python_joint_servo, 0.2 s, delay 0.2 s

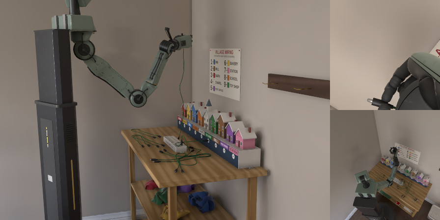R joints 36 40 115 53 -66 74, 696 -192 675, 65 74 16, 75 -66 4, 0, tips 23 42 128, 26 65 131, 8 54 75, -13 52 67. Torso joints 691. Base. Camera -1096 -1793 613, 70 69 -17, 70 -71 -2
arm.servo_j([0.635, 0.702, 2.013, 0.933, -1.144, 1.298])
arm.gripper.move(0.000)
arm.move_thumb(0.023, 0.042, 0.128)
arm.move_index(0.026, 0.065, 0.131)
arm.move_middle(0.008, 0.054, 0.075)
arm.move_ring(-0.013, 0.052, 0.067)
torso.move(0.691)
base.move(0.000, 0.000, 0.000)

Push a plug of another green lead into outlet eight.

arm.servo_j([0.663, 0.743, 2.033, 0.961, -1.101, 1.426])
arm.move_thumb(0.024, 0.050, 0.124)
arm.move_index(0.027, 0.057, 0.126)
arm.move_middle(0.008, 0.055, 0.075)
